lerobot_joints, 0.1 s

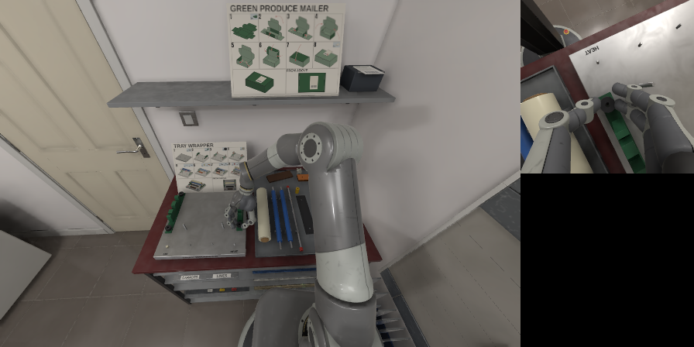R joints -7 40 27 105 -14 60 -55, 441 305 75, -33 17 -93, 37 93 3, 21, tips 0 -23 176, 30 16 177, 0 22 178, -30 97 175. Torso joints 763. Base. Camera 22 165 816, 72 7 -69, 10 -99 0
{"j1.pos": -7.4, "j2.pos": 40.0, "j3.pos": 27.0, "j4.pos": 104.6, "j5.pos": -14.3, "j6.pos": 59.6, "j7.pos": -55.4, "grip.pos": 14, "thumb_x.pos": 0.0, "thumb_y.pos": -22.8, "thumb_z.pos": 175.8, "index_x.pos": 30.3, "index_y.pos": 16.4, "index_z.pos": 176.7, "middle_x.pos": 0.0, "middle_y.pos": 21.9, "middle_z.pos": 178.1, "ring_x.pos": -30.3, "ring_y.pos": 97.2, "ring_z.pos": 175.4, "t1.pos": 762.6, "forward.pos": 0.0, "left.pos": 0.0, "turn_left.pos": 0.0}

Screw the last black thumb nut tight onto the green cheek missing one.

{"j1.pos": -7.5, "j2.pos": 40.3, "j3.pos": 26.9, "j4.pos": 104.4, "j5.pos": -14.4, "j6.pos": 59.5, "j7.pos": -55.4, "grip.pos": 4, "thumb_x.pos": 0.0, "thumb_y.pos": -17.2, "thumb_z.pos": 174.4, "index_x.pos": 30.3, "index_y.pos": 16.1, "index_z.pos": 176.6, "middle_x.pos": 0.0, "middle_y.pos": 13.7, "middle_z.pos": 175.6, "ring_x.pos": -30.3, "ring_y.pos": 96.6, "ring_z.pos": 175.5, "t1.pos": 762.6, "forward.pos": 0.0, "left.pos": 0.0, "turn_left.pos": 0.0}
